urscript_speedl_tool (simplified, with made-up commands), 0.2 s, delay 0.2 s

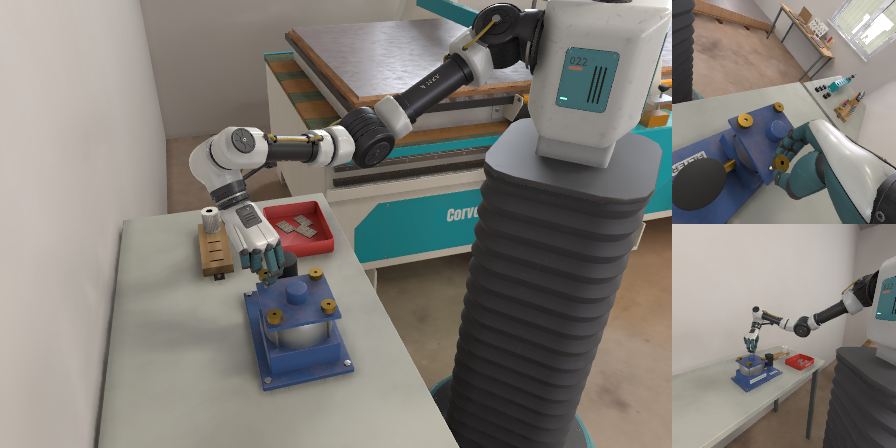R -135 594 783, 0 100 0, 66 0 -75, 17, tips 14 32 123, 24 63 125, 5 63 125, -10 43 56, -22 41 51. Base. Camera 754, 0 53 85, 100 1 0

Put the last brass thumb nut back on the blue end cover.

speedl(in_tool([0.000, -0.004, 0.011, 0.00, 0.00, 0.00]), a=5)
rq_move(250)
set_thumb([0.000, 0.000, 0.000])
set_index([0.000, 0.000, 0.000])
set_middle([0.000, 0.000, 0.000])
set_ring([0.000, 0.000, 0.000])
set_little([0.000, 0.000, 0.000])
set_base([0.000, 0.000, 0.00])
